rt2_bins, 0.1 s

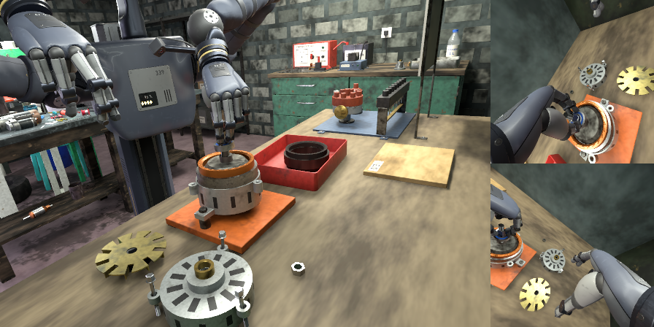R 515 -258 273, 0 1 -100, 97 26 0, 94, tips 15 -8 124, 23 101 125, 6 101 125, -10 40 66, -21 39 60. L 515 -38 179, 0 0 -100, -94 34 0, 16, tips 15 -31 125, 23 -62 125, 7 -62 125, -10 -40 66, -21 -39 59. Camera 1002 -344 345, -75 55 -37, 62 78 -9

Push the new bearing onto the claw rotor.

0 128 128 128 128 128 128 4 128 128 128 128 128 128 128 128 128 128 128 128 128 128 128 128 128 125 128 128 128 214 128 128 128 128 128 128 128 128 128 128 128 128 128 128 128
